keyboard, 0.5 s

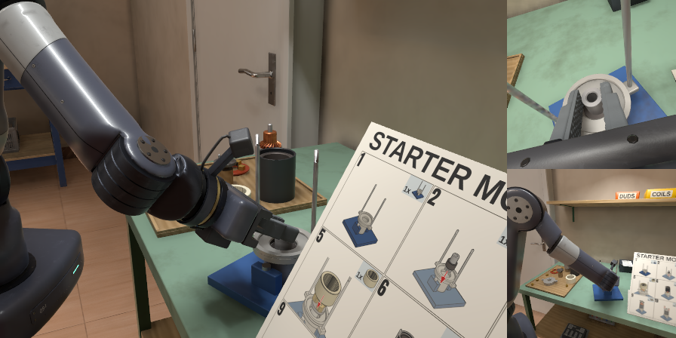R 35 300 576, 72 53 45, 52 1 -85, 24. Camera 394, 0 35 94, 100 1 0

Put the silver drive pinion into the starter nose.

> f8 x24
